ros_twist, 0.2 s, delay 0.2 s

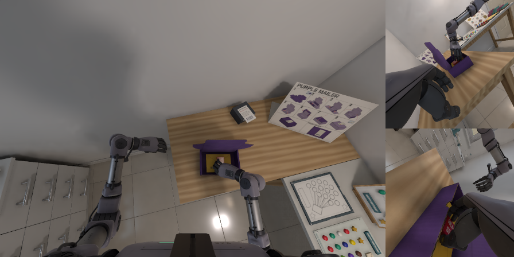R 285 -172 44, 50 4 -86, 0 100 5, 40, tips 15 18 124, 23 74 126, 5 72 124, -13 68 122, -32 68 109. L 363 192 121, 1 -26 -96, -3 96 -26, 42, tips 15 -19 125, 23 -75 126, 5 -75 125, -13 -75 122, -34 -76 109. Base. Head 0 69. Camera 216 0 856, 36 0 -93, 0 -100 0

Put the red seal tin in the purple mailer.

right_twist: {linear: {x: 0.000, y: 0.000, z: 0.000}, angular: {x: 0.00, y: 0.00, z: 0.00}}
right_gripper: {position: 0.043}
right_thumb: {thumb_x: 0.000, thumb_y: -0.005, thumb_z: 0.001}
right_index: {index_x: 0.000, index_y: 0.011, index_z: 0.000}
right_middle: {middle_x: 0.000, middle_y: 0.013, middle_z: -0.001}
right_ring: {ring_x: -0.002, ring_y: 0.005, ring_z: 0.000}
right_little: {little_x: 0.001, little_y: 0.005, little_z: 0.000}
left_twist: {linear: {x: 0.000, y: 0.000, z: 0.000}, angular: {x: 0.00, y: 0.00, z: 0.00}}
left_gripper: {position: 0.042}
left_thumb: {thumb_x: 0.000, thumb_y: 0.000, thumb_z: 0.000}
left_index: {index_x: 0.000, index_y: 0.000, index_z: 0.000}
left_middle: {middle_x: 0.000, middle_y: 0.000, middle_z: 0.000}
left_ring: {ring_x: 0.000, ring_y: 0.000, ring_z: 0.000}
left_little: {little_x: 0.000, little_y: 0.000, little_z: 0.000}
cmd_vel: {linear: {x: 0.000, y: 0.000}, angular: {z: 0.00}}
head: {pan: 0.00, tilt: 0.00}
